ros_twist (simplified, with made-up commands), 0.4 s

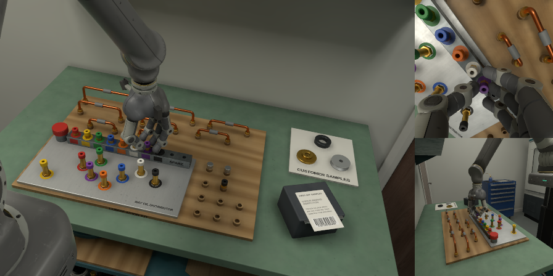R 582 -28 79, 2 -1 -100, 82 -58 3, 12, tips 0 -19 176, 30 6 177, 0 17 179, -30 9 177. Base. Camera -120 -318 758, 75 13 -65, 26 -96 9

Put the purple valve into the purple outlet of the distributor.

twist: {linear: {x: 0.000, y: -0.001, z: -0.010}, angular: {x: 0.00, y: 0.00, z: 0.00}}
gripper: {position: 0.010}
thumb: {thumb_x: 0.000, thumb_y: -0.006, thumb_z: 0.002}
index: {index_x: 0.000, index_y: 0.000, index_z: 0.000}
middle: {middle_x: 0.000, middle_y: 0.011, middle_z: 0.003}
ring: {ring_x: 0.000, ring_y: 0.000, ring_z: 0.000}
cmd_vel: {linear: {x: 0.000, y: 0.000}, angular: {z: 0.000}}
